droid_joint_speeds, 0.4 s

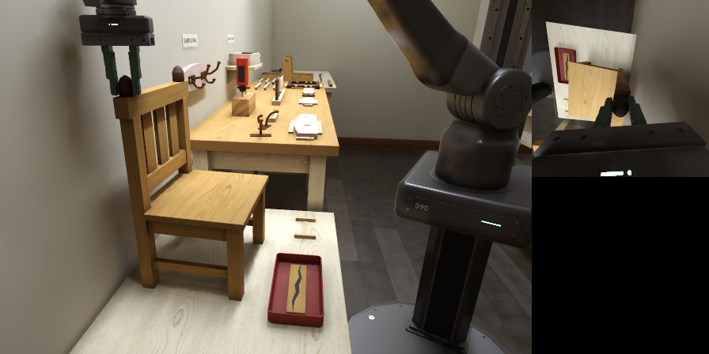R joints 45 60 24 0 96 96, 521 -551 438, 0 0 -100, 63 -78 0, 27. Torso joints 457. Base. Camera 941 35 531, -78 -51 -37, -55 83 1

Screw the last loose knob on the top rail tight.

[0.00, 0.01, -0.01, -0.01, 0.00, 0.75, 0.83, 0.000, 0.000, 0.000, 0.000]
